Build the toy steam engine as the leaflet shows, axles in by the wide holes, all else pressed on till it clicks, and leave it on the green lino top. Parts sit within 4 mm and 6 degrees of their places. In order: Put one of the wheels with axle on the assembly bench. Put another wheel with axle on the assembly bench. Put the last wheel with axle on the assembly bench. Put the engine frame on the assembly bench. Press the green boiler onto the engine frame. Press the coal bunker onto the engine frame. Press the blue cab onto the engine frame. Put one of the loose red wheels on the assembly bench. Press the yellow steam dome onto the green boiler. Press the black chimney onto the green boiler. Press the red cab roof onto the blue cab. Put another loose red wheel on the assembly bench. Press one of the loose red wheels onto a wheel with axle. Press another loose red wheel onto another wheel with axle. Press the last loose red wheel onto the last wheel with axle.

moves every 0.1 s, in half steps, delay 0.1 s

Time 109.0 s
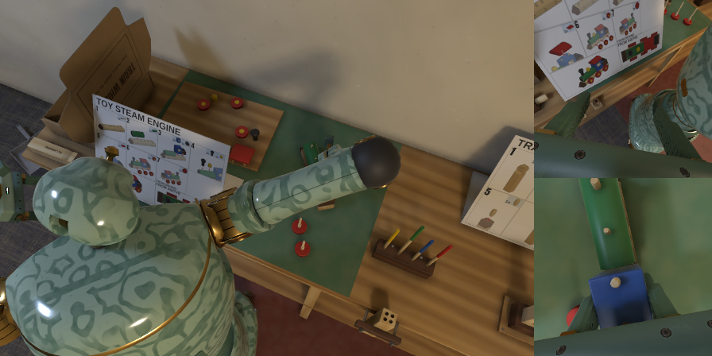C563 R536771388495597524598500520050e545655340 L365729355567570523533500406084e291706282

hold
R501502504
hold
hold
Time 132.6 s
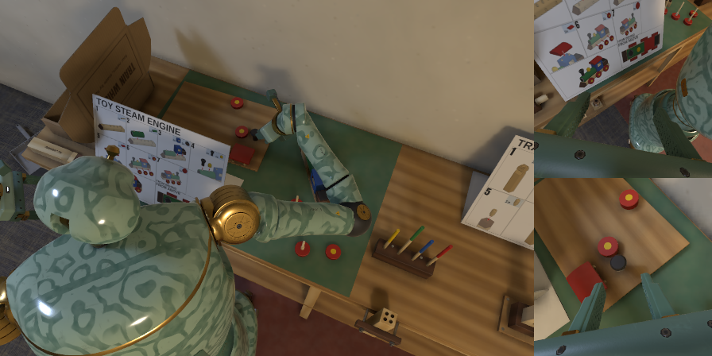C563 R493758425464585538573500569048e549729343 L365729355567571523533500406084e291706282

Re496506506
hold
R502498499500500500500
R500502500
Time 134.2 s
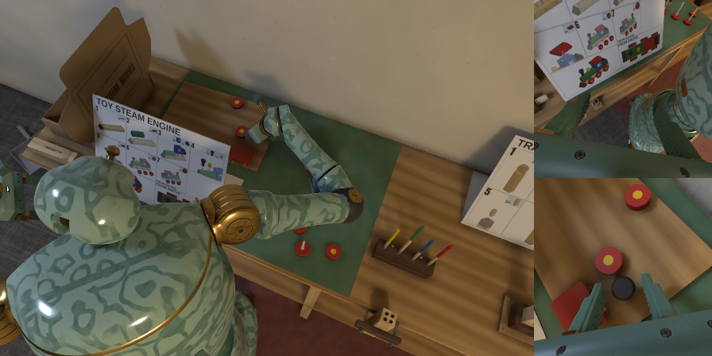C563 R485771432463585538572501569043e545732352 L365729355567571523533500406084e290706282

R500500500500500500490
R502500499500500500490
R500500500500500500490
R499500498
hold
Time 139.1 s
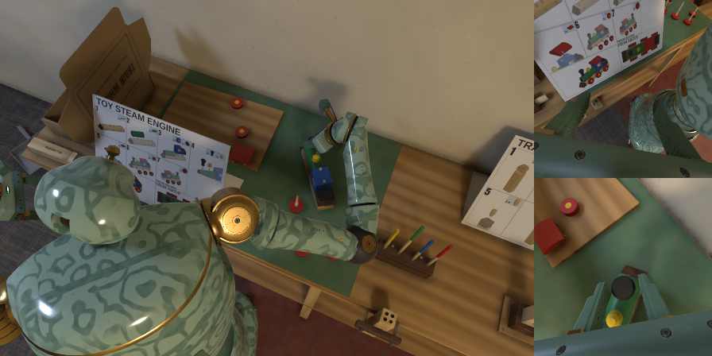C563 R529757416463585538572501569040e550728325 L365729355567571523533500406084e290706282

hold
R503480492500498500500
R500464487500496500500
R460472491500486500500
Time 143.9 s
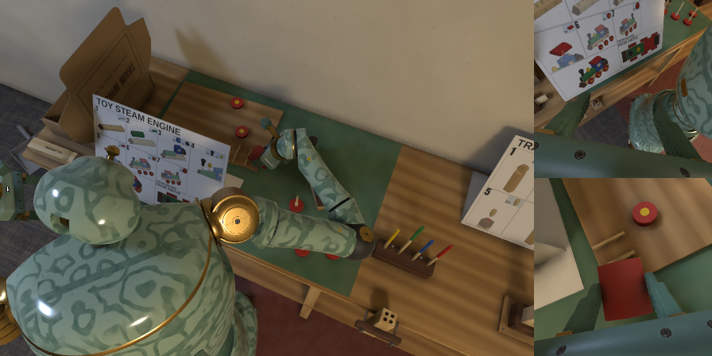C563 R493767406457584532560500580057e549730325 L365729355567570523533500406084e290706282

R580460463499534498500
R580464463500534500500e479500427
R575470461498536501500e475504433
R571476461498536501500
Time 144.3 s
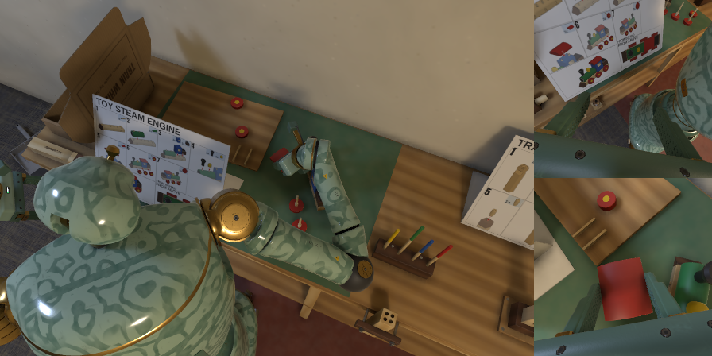C563 R510758398467584542579500561057e545730307 L365729355567570523533500406084e290706282

R566484460500536500500
R562490460500534500500
R554498461497532499500
R544502464497530499500
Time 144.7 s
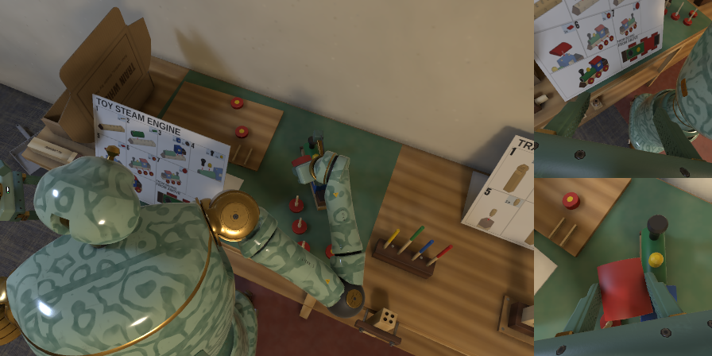C563 R525754390479584549592501538057e539730294 L365729355567570523533500406084e290706282

R532504471500522500500
R520504480500514500500
R512504491
R504500499500502500500
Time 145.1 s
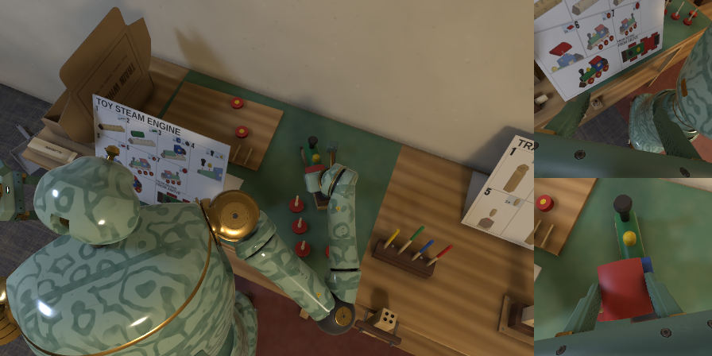C563 R532754383488585552598501522057e533730286 L365729355567571523533500406084e290706282

hold
hold
R508504510
R516506520
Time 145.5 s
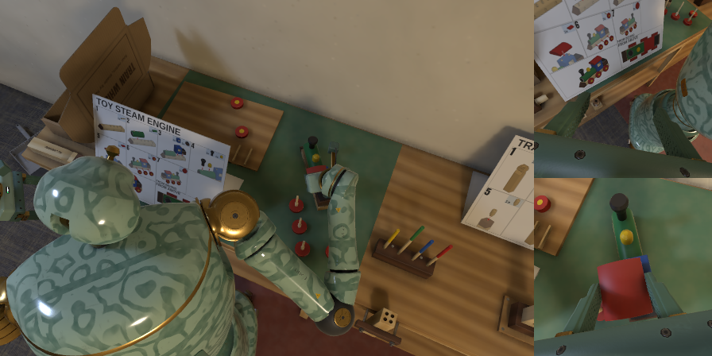C563 R532755383488585552598501521057e533730286 L365729355567571523533500406084e290706282

R517506522
R513506518
R508504510
R503504501
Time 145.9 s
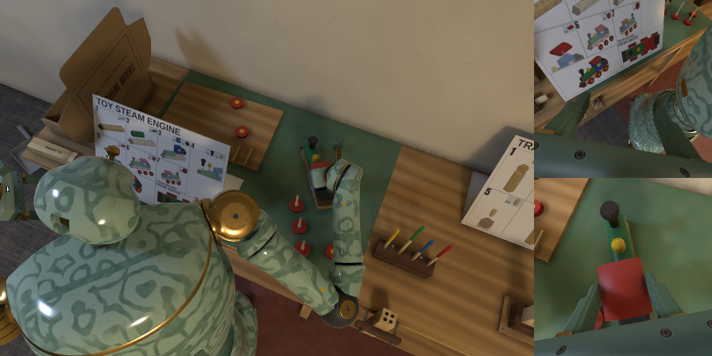C563 R536756388488585552598501521057e536731290 L365729355567571523533500406084e290706282

R500506500
R498506501
R500506500
R499506498
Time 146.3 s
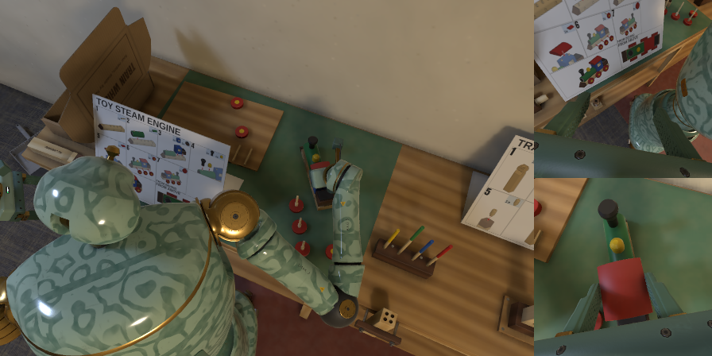C563 R536758388488585552598501521057e536731290 L365729355567571523533500406084e290706282

hold
hold
R500500500
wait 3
R500508500
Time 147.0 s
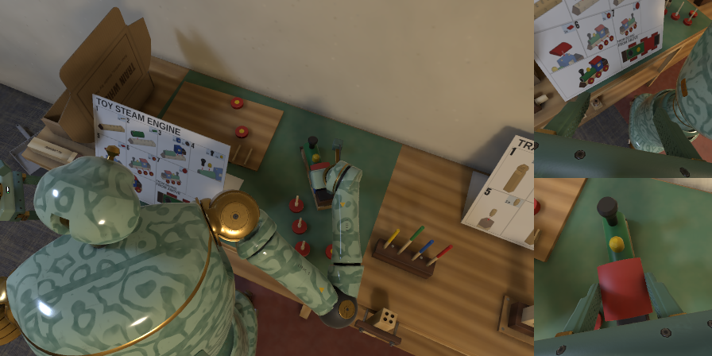C563 R536758388488585552598501521057e535732290 L365729355567571523533500406084e290706282

R500516500
R499520498
R500526500
hold
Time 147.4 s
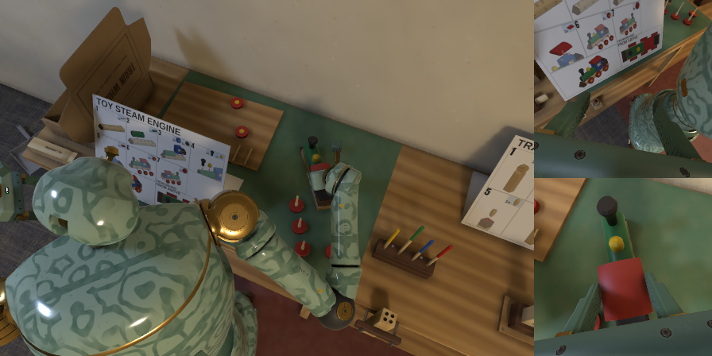C563 R536759388489584553598499521057e534732290 L365729355567570524533500406084e291706282

hold
R500508500
R500498500496500501512
R500496500
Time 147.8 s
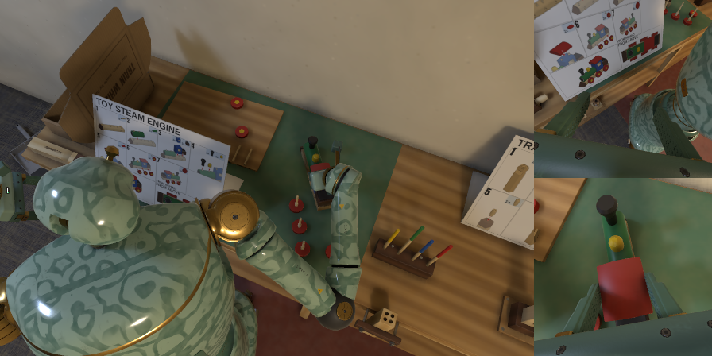C563 R536760388489584553598500521057e534733290 L365729355567570523533500406084e290706282

R499496498
hold
hold
hold
R500478494e503496501
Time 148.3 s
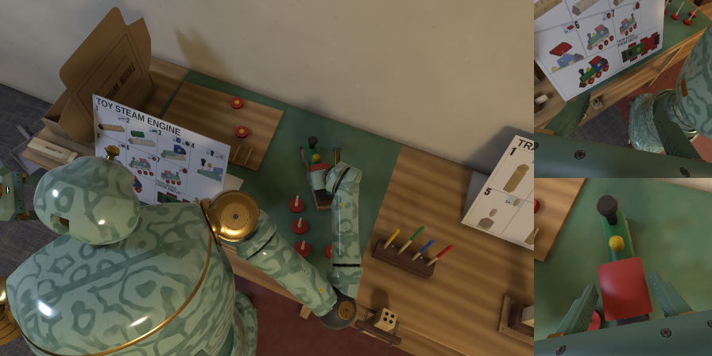C563 R536759388489585552598500521069e535732290 L365729355567571523533500406084e290706282

R498456494500498500500
R479452525503492501500
R456460559505484502500
R437472577507478502500
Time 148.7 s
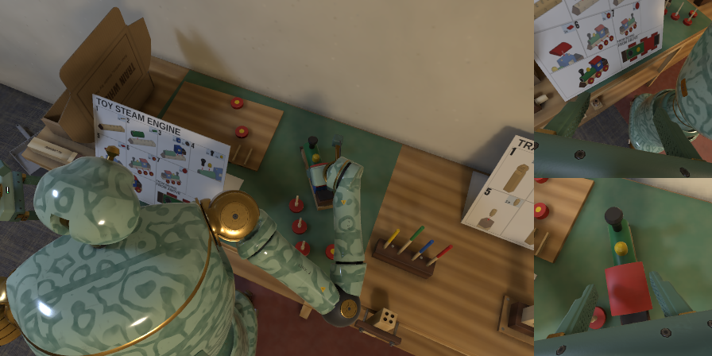C563 R534752389487584552597500524069e538730292 L365729355567570523533500406084e290706282

R426484581509478501493
R417494576510476503500
R410502568508476505500
R406514561508476505500
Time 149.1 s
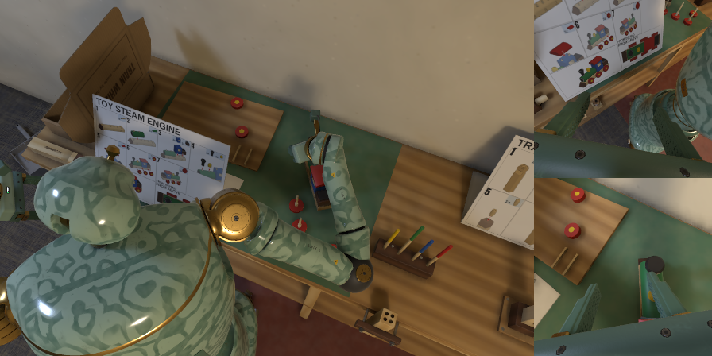C563 R518748406477581554592500540062e546730311 L365729355567571523533500406084e290706282

R404522557510476505500
R406530557510476505500e496520574
R409538554509476507500
R418546550507476508500
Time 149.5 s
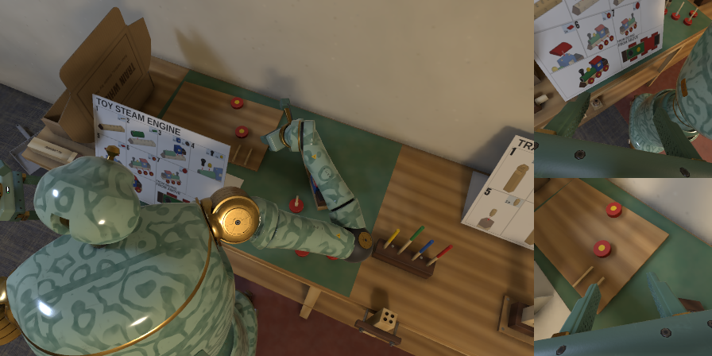C563 R497753420465577553583500556062e548733329 L365729355567571523533500406084e290706282

R429546544507478506500
R446538533506484504500
R465526522506490504500
R483514511
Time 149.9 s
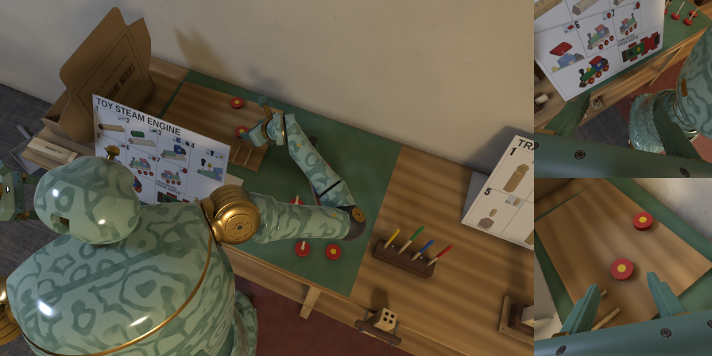C563 R483762429454574550574501567062e546735342 L365729355567571523533500406084e290706282

hold
hold
hold
R492514507
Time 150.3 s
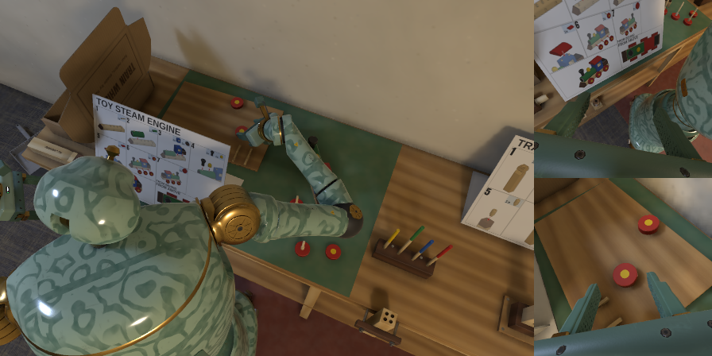C563 R480765431452572550572501569062e545736343 L365729355567571523533500406084e290706282

R483530517
R478542526500498500500
R476546526
R480538520
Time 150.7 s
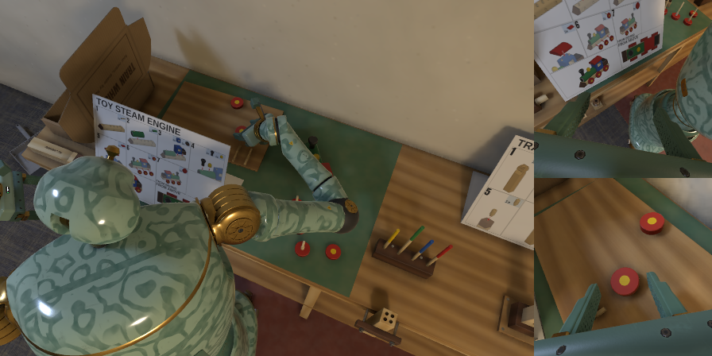C563 R476772435451572549572501570062e543738347 L365729355567571523533500406084e290706282

R486528514
R492514507
hold
hold
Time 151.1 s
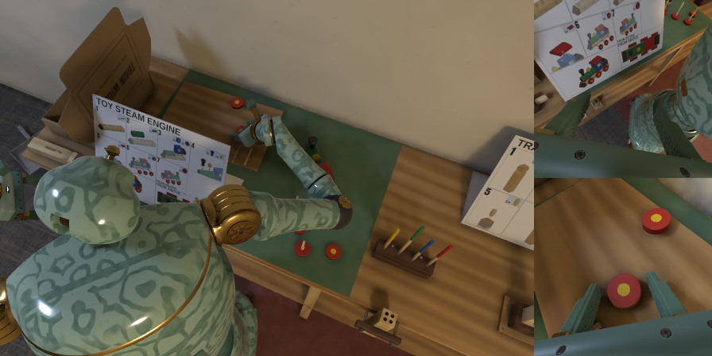C563 R474777438451572549572501570062e540741351 L365729355567571523533500406084e290706282

R501500497500500500460
R502500499500500500460
R500498500500500500460
R500498500500500500490
R499498498500500500490
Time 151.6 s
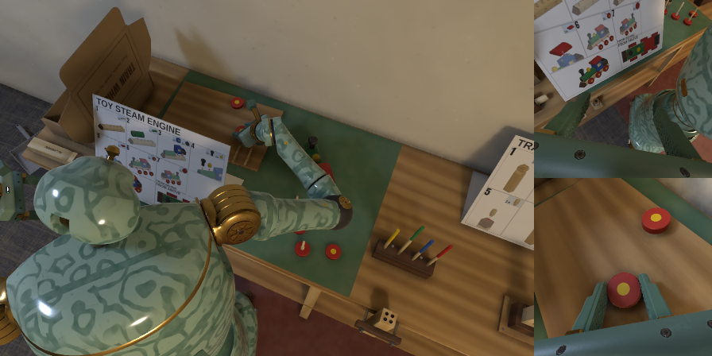C563 R474777438451572549572501570042e540741351 L365729355567571523533500406084e290706282

R500500500500500500490
R500500500
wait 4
R505480496
R512460487
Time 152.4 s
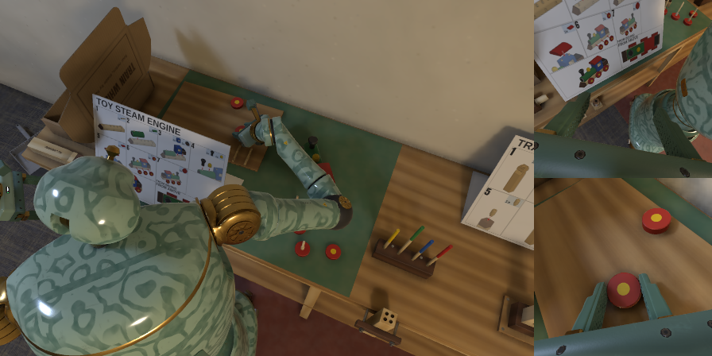C563 R474777438451572549572501570042e540741351 L365729355567571523533500406084e290706282

R534460466500502500500
R555466443500506500500e523488425
R568468430500506500500e517494404
R570468425500506500500
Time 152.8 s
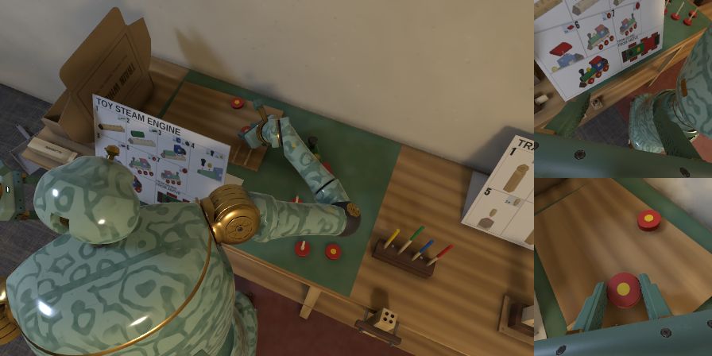C563 R481769431452572551573501568042e544737342 L365729355567570523533500406084e291706282

R567468423499506498500
R565468422499506498500
R563466418498506501500
R563466417498506501500
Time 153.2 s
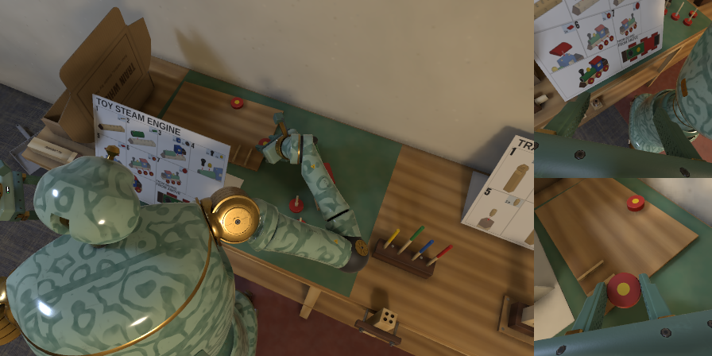C563 R493762416455572553576500565042e546735319 L365729355567570523533500406084e291706282

R561464417500506500500
R559464418500506500500
R558466416500506500500e451490409
R558470416500504500500e442504419
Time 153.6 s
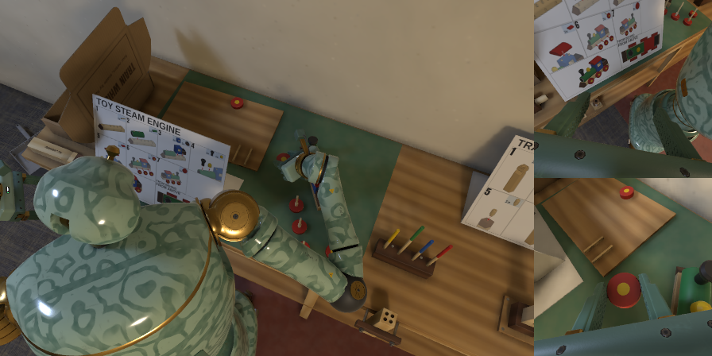C563 R509753396458572555579500561042e540729295 L365729355567570523533500406084e291706282

R559480414500506500500e433512429
R560492411498508501500e433498431
R559512412498508501500e430502439
R558532416500506500500e432504449
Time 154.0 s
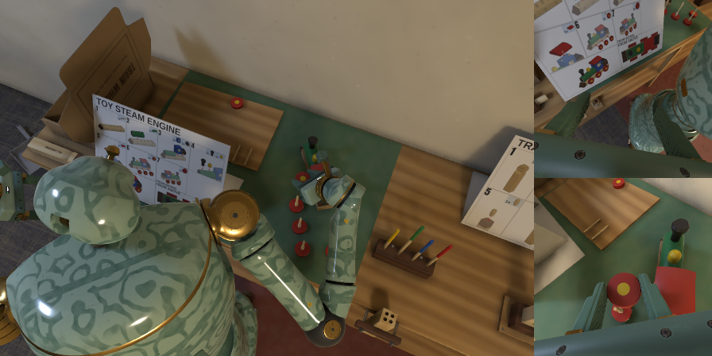C563 R521748377460572557582500557042e526730279 L365729355567571523533500406084e291706282

R553552425498508501500e438504459
R549568432498508501500e448502470
R541582444498508501500e456508480
R532586454497508499500e466510489
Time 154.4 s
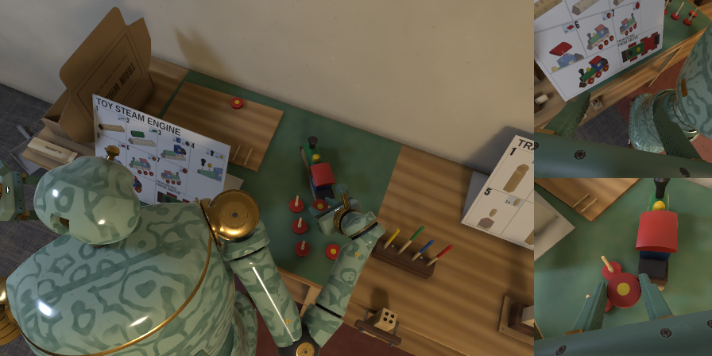C563 R533758361463571559585500552042e512731269 L365729355567570523533500406084e290706282

R522576468e476516498
R513562482
R505544492
R501528497500502500517
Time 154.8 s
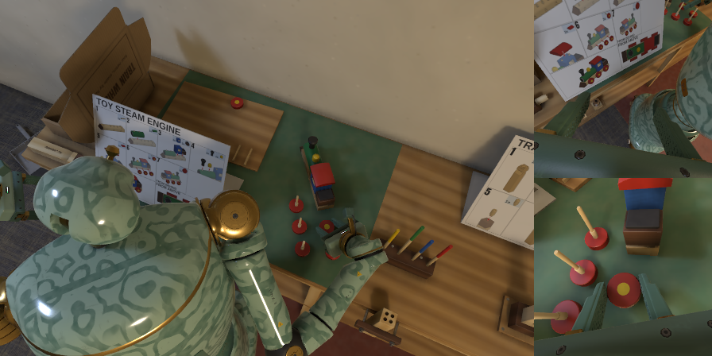C563 R538775353465572560587500549042e506734269 L365729355567570523533500406084e291706282

R500514500
hold
hold
hold
hold
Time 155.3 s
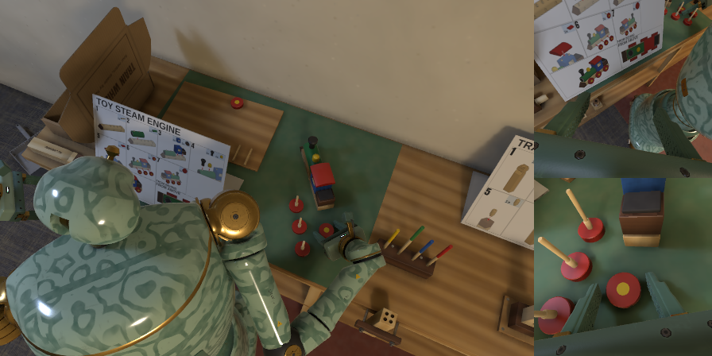C563 R538779353466572561587500549059e506736269 L365729355567571523533500406084e291706282

R504480494
R505456492
R499434509500498500500
R490420530500496500503
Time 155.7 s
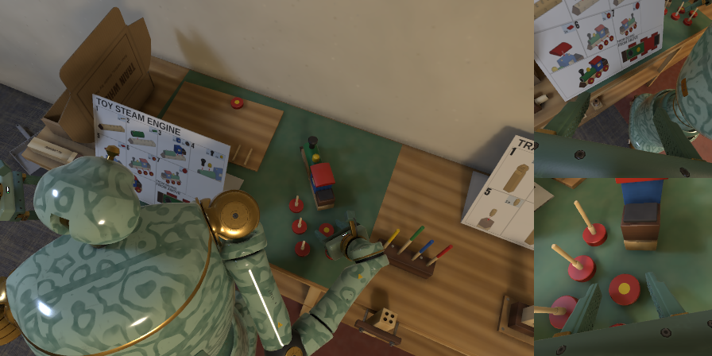C563 R539774352466572561587500549059e506733268 L365729355567571523533500406084e291706282

R480418550500494500500e540492515
R473422564500494500500
R466430575501492502500
R462438581503492501500
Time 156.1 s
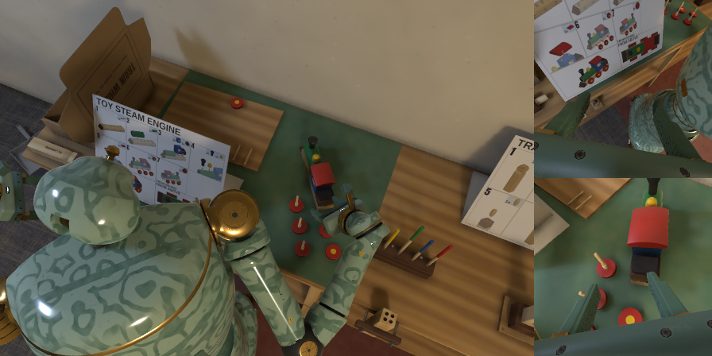C563 R534755364464573558585501552062e515730271 L365729355567571523533500406084e290706282

R457452585502490499500
R454464588502490499500
R451476591501490502500e564518585
R447488593501490502500e559518593
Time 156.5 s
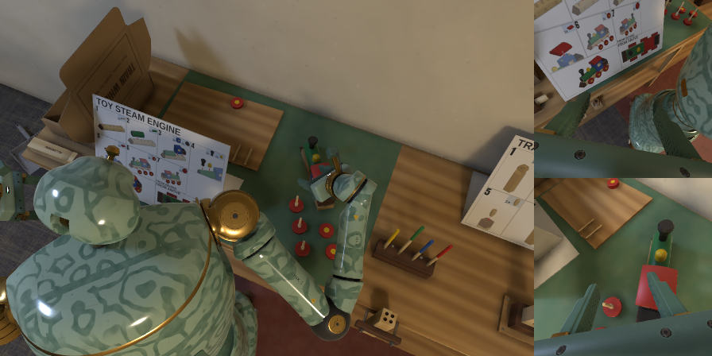C563 R524746383460573555581501559062e531731284 L365729355567571523533500406084e291706282

R447500593502490499500e550514594
R447510593502490499500e542512600
R447516591502490499500
R446518589502488499500
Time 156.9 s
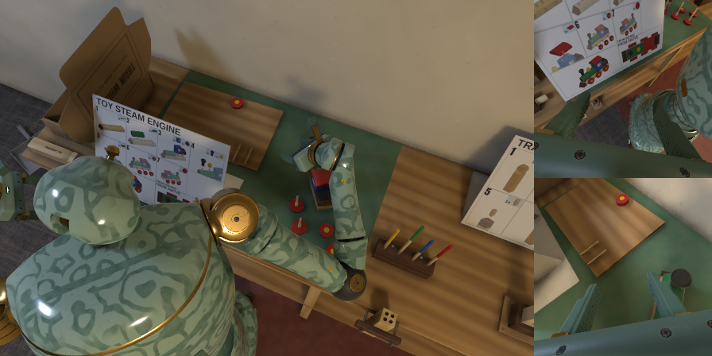C563 R514746401456573552577501564062e542734305 L365729355567571523533500406084e291706282

R446520589500488500500
R447522591499490498500
R446524589499490498500
R447524586499490498500
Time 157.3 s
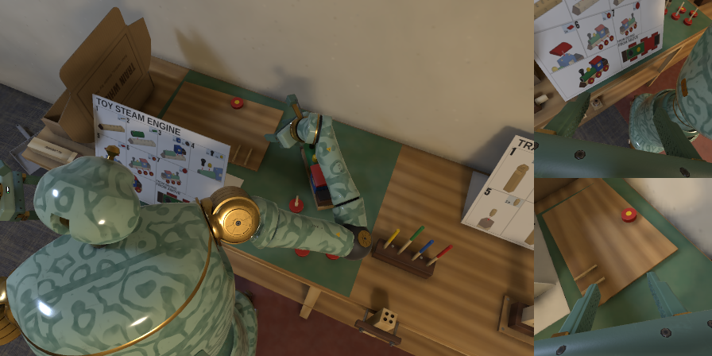C563 R500752423451574547570501572062e548732328 L365729355567571523533500406084e290706282

R445524587499490498500
R447524586499488498500
R452524578499490498500
R456522570501492497500e481464586
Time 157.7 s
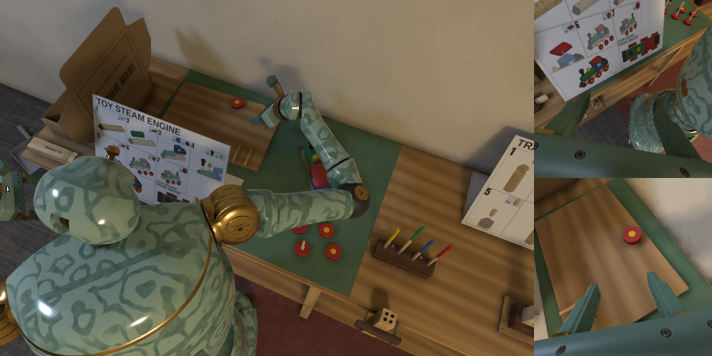C563 R488757442448575541563502577062e548725352 L365729355567571523533500406084e290706282

R461520566500492496500e472480579
R468518561499492496500e459512567
R469518559499492498500
R469516548501492497500
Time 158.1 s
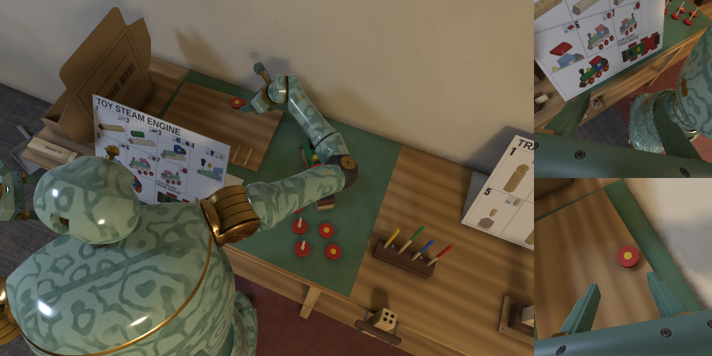C563 R480762456448577536559501581062e542721369 L365729355567571523533500406084e291706282

R473512536501494497500
R482506522
hold
R500500500500500500500
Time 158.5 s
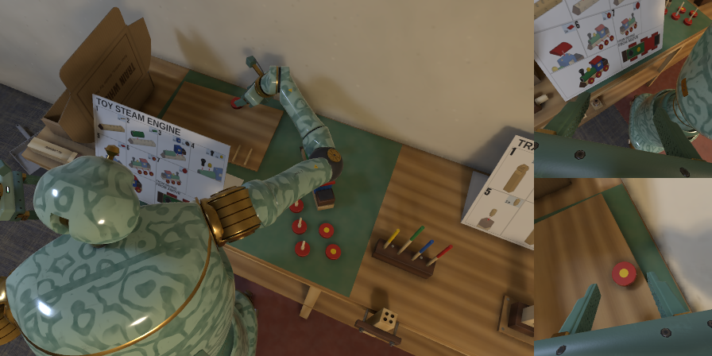C563 R476764463448578535556501583062e534726378 L365729355567571523533500406084e291706282

hold
hold
R491512504
R482526509
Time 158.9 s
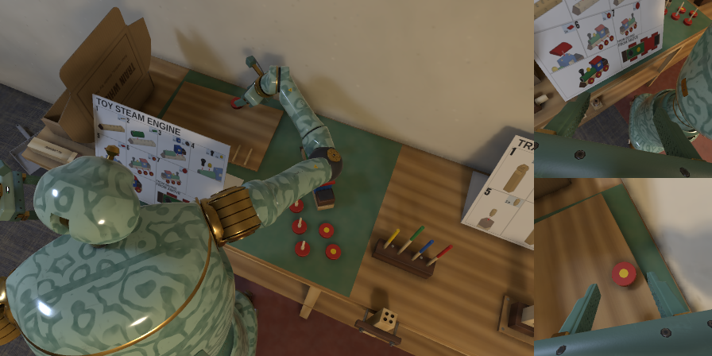C563 R476765463448578534556501583062e534726378 L365729355567571523533500406084e291706282

R476540515
R471548519
R474542516
R483532511
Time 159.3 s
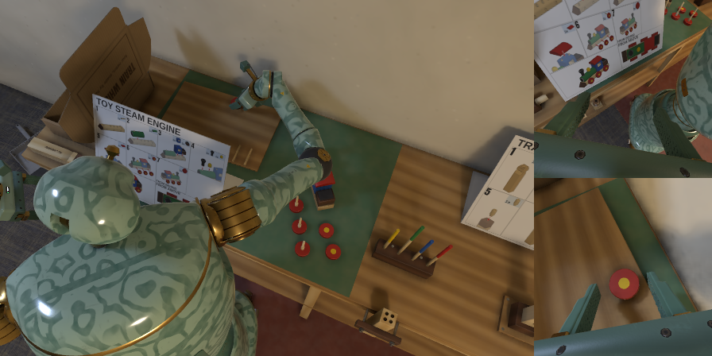C563 R470774466447578534556501583062e528731381 L365729355567571523533500406084e291706282

R491516505
hold
hold
R499500498500500500460
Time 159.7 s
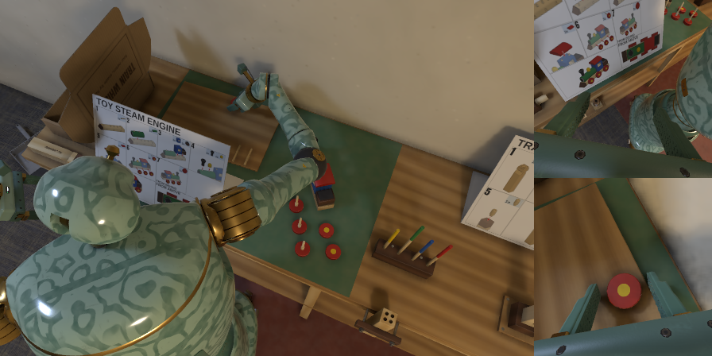C563 R468777467448578534556501583062e525734382 L365729355567571523533500406084e291706282

R500500500500500500460
R500500500500500500460
R502498499500500500490
R501498497500500500490
R499498498500500500490
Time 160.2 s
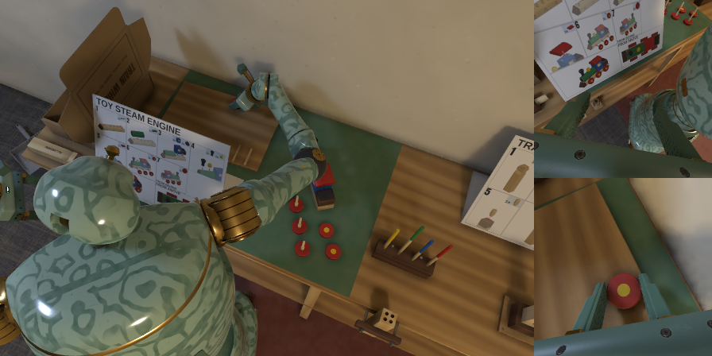C563 R468777467448578534556501583042e525734382 L365729355567571523533500406084e291706282

hold
hold
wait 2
R503478497
R503454492
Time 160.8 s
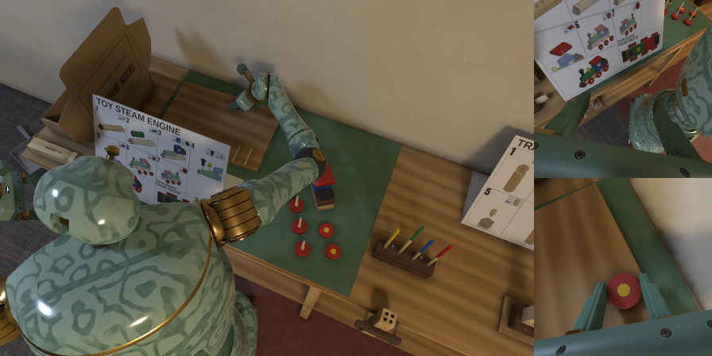C563 R468777467448578534556501583042e525734382 L365729355567571523533500406084e291706282

R492432478
R477418462
R466414449e525474493
R460414445
